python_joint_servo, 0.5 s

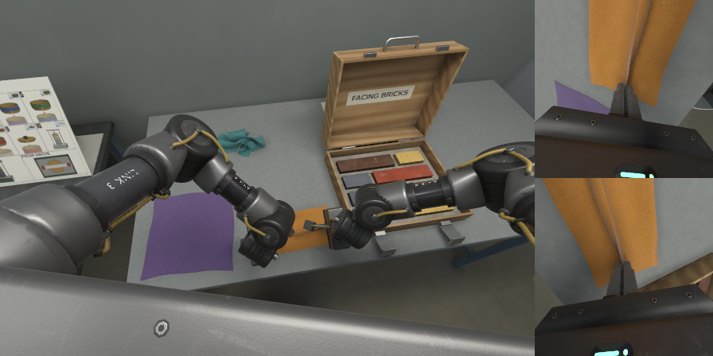R joints 67 22 -124 103 -35 -49 51, 437 -141 24, 37 10 -92, 89 25 38, 2. L joints 65 -5 -128 98 -74 -48 130, 369 71 25, 37 11 -92, -89 -25 -38, 2. Torso joints 936. Base. Head 7 57. Camera 119 8 778, 54 7 -84, 12 -99 0
right.servo_j([1.168, 0.381, -2.170, 1.792, -0.618, -0.849, 0.895])
right.gripper.move(0.002)
left.servo_j([1.139, -0.093, -2.242, 1.715, -1.293, -0.833, 2.264])
left.gripper.move(0.002)
torso.move(0.936)
base.move(0.000, 0.000, 0.000)
head.move(0.121, 0.999)

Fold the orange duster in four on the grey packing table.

right.servo_j([1.166, 0.383, -2.161, 1.791, -0.641, -0.828, 0.906])
right.gripper.move(0.017)
left.servo_j([1.136, -0.082, -2.234, 1.721, -1.272, -0.827, 2.243])
left.gripper.move(0.012)
head.move(0.123, 0.998)
